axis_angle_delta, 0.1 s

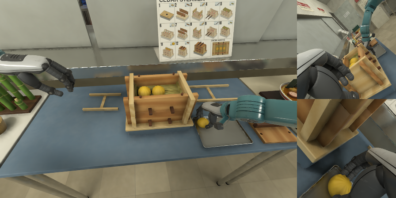R 487 -288 28, 0 0 -100, 98 17 0, 38, tips 15 20 124, 24 73 125, 7 73 125. L 484 214 256, 7 -40 -91, -17 90 -40, 23, tips 15 -28 125, 24 -66 125, 6 -66 125. Base. Head -5 45. Camera 177 -8 497, 71 -7 -70, -9 -100 0

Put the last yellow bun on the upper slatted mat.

right position: 0.0 0.0 3.1; rotation: 0.07 -0.99 0.12 0.1; gripper: 2.3; thumb: 0.0 0.8 -0.1; index: 0.0 -0.5 -0.1; middle: 0.0 -0.4 -0.1
left position: 0.0 0.0 0.0; gripper: 2.3; thumb: 0.0 0.0 0.0; index: 0.0 0.0 0.0; middle: 0.0 0.0 0.0
head: -0.1 0.0
